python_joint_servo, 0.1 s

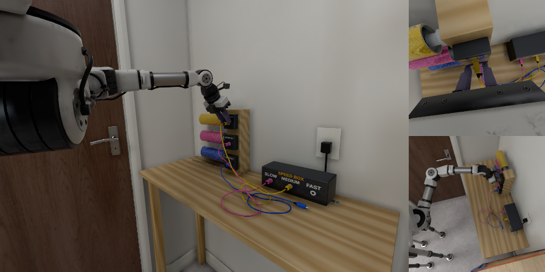R joints -59 103 89 86 87 59 -20, 910 119 270, 56 -12 -82, -18 -98 2, 26. Torso joints 686. Base. Camera 190 -326 345, 77 62 -16, 62 -78 -4
arm.servo_j([-1.028, 1.804, 1.545, 1.502, 1.519, 1.030, -0.349])
arm.gripper.move(0.026)
torso.move(0.686)
base.move(0.000, 0.000, 0.000)

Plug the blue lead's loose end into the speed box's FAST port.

arm.servo_j([-1.039, 1.819, 1.530, 1.512, 1.506, 1.043, -0.350])
